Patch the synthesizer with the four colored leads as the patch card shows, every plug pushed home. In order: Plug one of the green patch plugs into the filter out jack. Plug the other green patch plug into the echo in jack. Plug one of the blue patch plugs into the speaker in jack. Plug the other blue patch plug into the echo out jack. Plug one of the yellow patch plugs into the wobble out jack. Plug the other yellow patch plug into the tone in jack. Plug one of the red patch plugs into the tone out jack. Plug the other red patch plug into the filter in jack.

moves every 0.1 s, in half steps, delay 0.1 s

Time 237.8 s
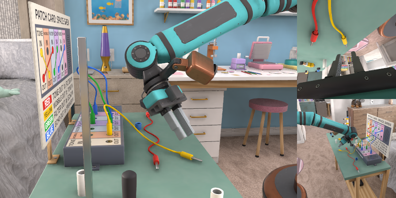C514 R524562401551575457565500576027

R501500501
hold
hold
R501514501
R501532501500502500500
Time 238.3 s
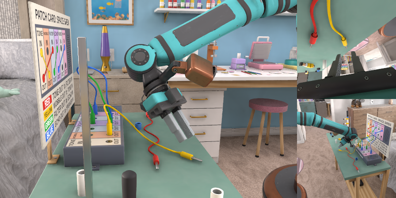C514 R524563401551574456565500576027

R503548503
R503552503
R503546503500502500500
R503534503
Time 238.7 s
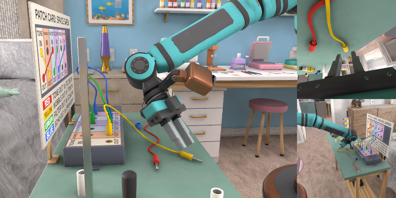C514 R524569401551574456565500576027

R500520503501502501500
hold
R501502501
hold
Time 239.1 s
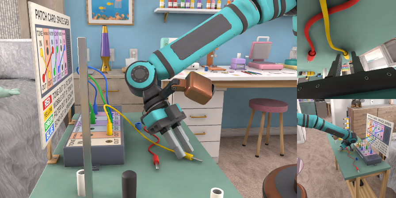C514 R524574401550574456566500575027

hold
hold
R501498501500500500473
hold
hold
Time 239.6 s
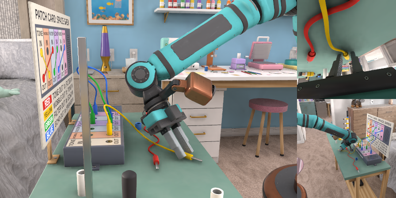C514 R525574401550575456566500575014

hold
R500482500501500501500
R497458500504500507500
R490426499512500514500
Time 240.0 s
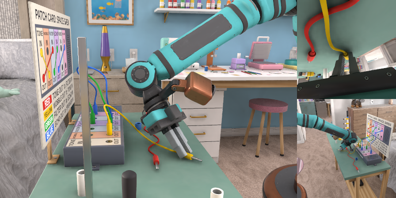C514 R524573401550575456566500575013

R479396493520500525500
R460378487532500536500
R439372480542500548500
R419376475550500558500
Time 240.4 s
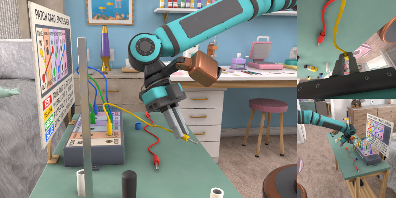C514 R520558400539586466566499575013

R405384473553500564500
R392394469554500565500
R379402465555500567500
R365414462555500564500
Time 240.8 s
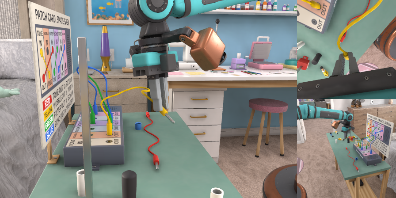C514 R505541395508599493566499575013

R355428464555498564500
R352452473555498564500
R357476488554498565500
R373504506551498562500
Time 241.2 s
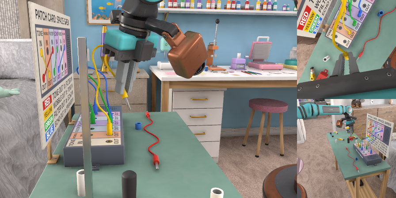C514 R483530390475594523566499575013

R394530521548498557500
R420556529541498547500
R446580528532498536500
R468590525520500525500
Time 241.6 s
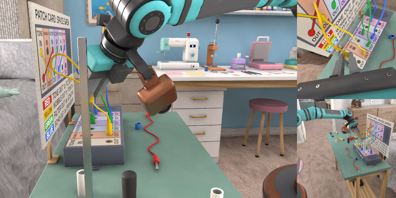C514 R466535393450574544566500575013

R488588519512500514500
R499566513
R504538507
hold
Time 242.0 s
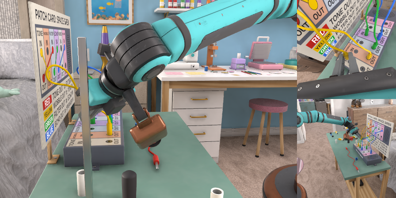C514 R463548395444566549566500575013

R503504503500500500500
hold
hold
hold
R501504501
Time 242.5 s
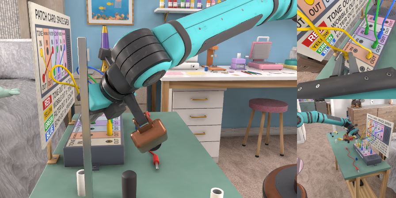C514 R463550396444566549566500575013

R501510501
R501514501
R501514501
R501514501
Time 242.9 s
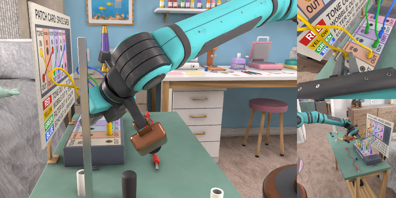C514 R463551396444566549566500575013

R501514501
R501512501
hold
hold
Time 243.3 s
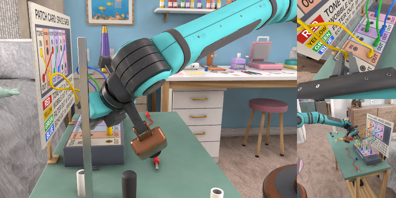C514 R463554396444566550566499575013

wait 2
R501506501
R501516501
R501526501
R501534501
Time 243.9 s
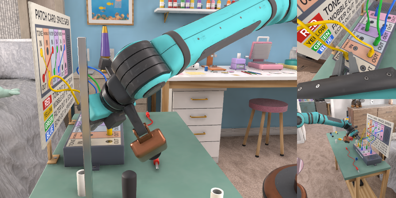C514 R463555396444566550566500575013

R501534501
R501534501
R500534503
R500526503
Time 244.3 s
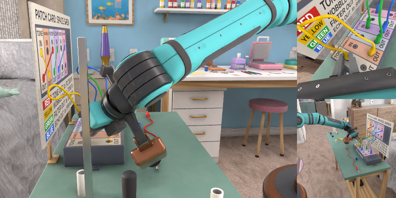C514 R463559396443565550566500575013

R500522503
hold
hold
R500508503
R500498503
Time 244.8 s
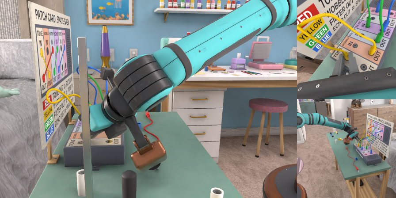C514 R464560396442564550566500575013

R500496503
hold
hold
hold
R501496501499498499514
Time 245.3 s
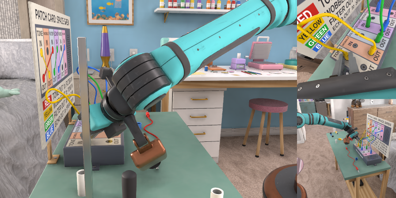C514 R463560396444566550566499575013

hold
hold
hold
R510486496497502500500
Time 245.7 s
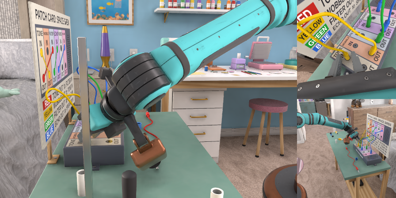C514 R463560396444566550566499576027

R522470485497502497500
R542448471493504493500
R564426456487506488500
R584408450480512481500
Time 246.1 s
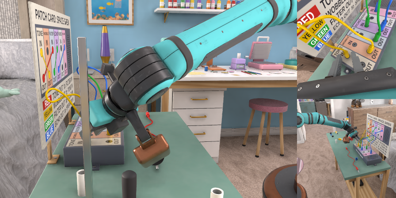C514 R466556394445568549566500575027

R602398451470518471500
R614404462459524461500
R617420479449532455500
R609448499439540451500
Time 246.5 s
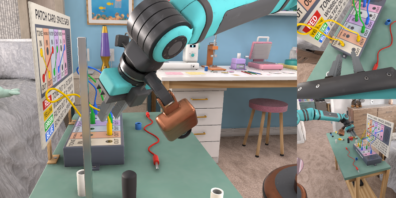C514 R480542386459580543572501569027

R597480517431548451500
R583510532425556454500
R566538541418560458500
R552556541411558463500
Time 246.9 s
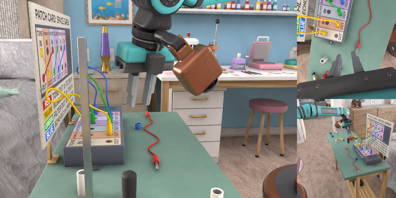C514 R496537387489598517587501550027

R539566537403554466500
R529570530399546473500
R520576525398538477500
R512578520409530485500
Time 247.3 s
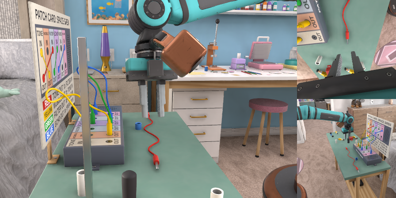C514 R503547392507595469598500522027

R506582517429524490500
R502568513455516495500
R503542508
hold
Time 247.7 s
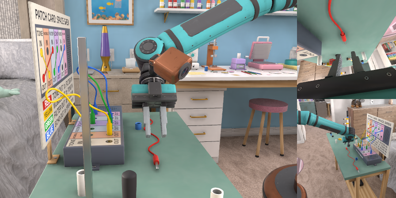C514 R505560394506573432600500508027

hold
hold
R501498501
hold
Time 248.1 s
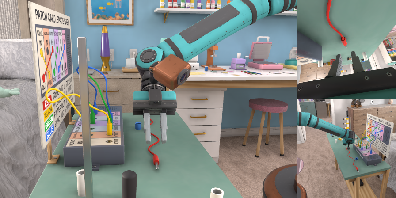C514 R505562395505570429600500506027

R501508501
R501524501499500501500
R501540501
R501548501
R503548503
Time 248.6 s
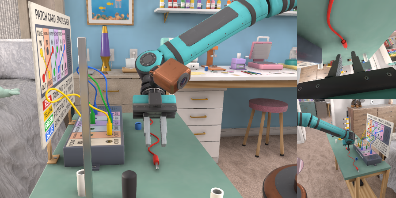C514 R505566395504570428600500506027

R503542503
R503528503
R501514501
R501504501
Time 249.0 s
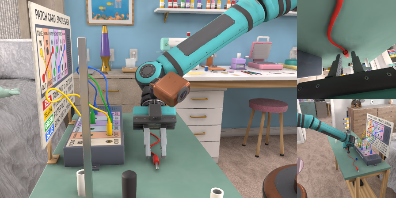C514 R505573395504570428600500506027

hold
hold
hold
R501496501500500500473
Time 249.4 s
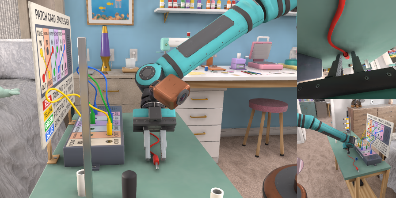C514 R505574395504570428600500506027

hold
hold
hold
R503494503
R506472500506500500500
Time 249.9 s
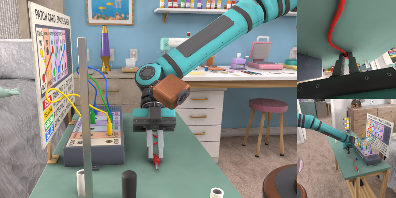C514 R505574395504570428600500506012

R513446498511498500500
R530416495523496502500
R549398489533492503500
R575388483541490506500
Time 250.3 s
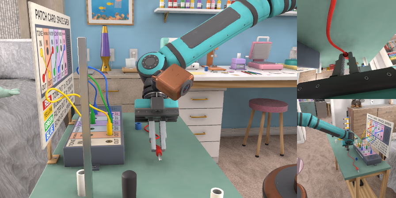C514 R507566394505575434600500508012

R593386478548486507500
R608390476554484507500
R617396473557482507500
R618402469560482510500
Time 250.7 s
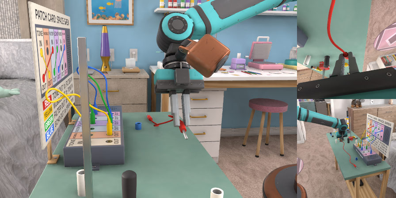C514 R522549390506590456599501515012

R615404463560482513500
R608406453563482515500
R595406441564482517500
R574406425570484519500
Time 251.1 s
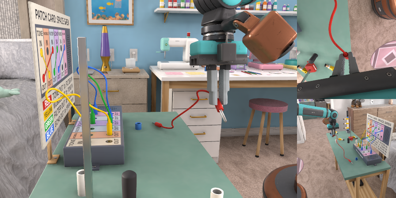C514 R539534384502599488597501525012

R551408408571486521500
R521414393573488522500
R497420387571490524500
R469438396566492524500
